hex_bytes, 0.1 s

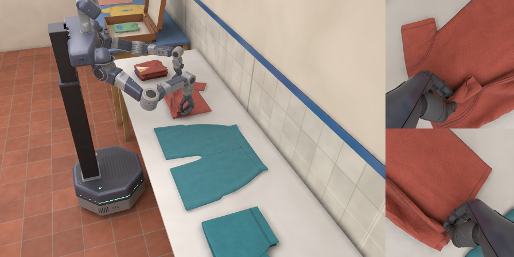R -59 1192 1697, -60 77 -21, 73 64 25, 0, tips 17 52 119, 22 58 126, 3 54 125, -12 50 122, -27 52 110. L -121 1188 1996, -60 77 -21, -73 -64 -25, 0, tips 16 -41 123, 21 -57 125, 4 -55 125, -12 -51 121, -27 -53 110. Base. Camera 1226, 1 62 79, 100 -1 0

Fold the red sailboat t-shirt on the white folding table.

7FE80C800800800800FFF8008008008008008008008008008008008008008008007FE7FE812800800800FF9800800800800800800800800800800800800800800800800800800
